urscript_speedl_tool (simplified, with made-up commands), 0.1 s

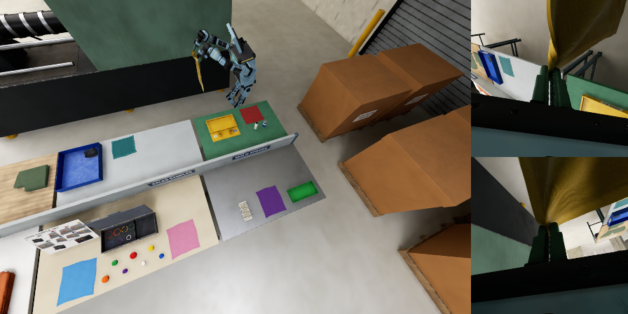R -480 1259 2172, -58 79 -23, 23 -11 -97, 4. L -389 1261 1940, -58 79 -21, 80 59 3, 5. Base. Camera 1829, 5 90 44, 100 -6 0

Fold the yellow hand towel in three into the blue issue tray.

right: speedl(in_tool([0.000, 0.000, 0.000, 0.00, 0.00, 0.00]), a=5)
right: rq_move(241)
left: speedl(in_tool([0.000, 0.000, 0.000, 0.00, 0.00, 0.00]), a=5)
left: rq_move(241)
set_base([0.268, -0.006, 0.00])
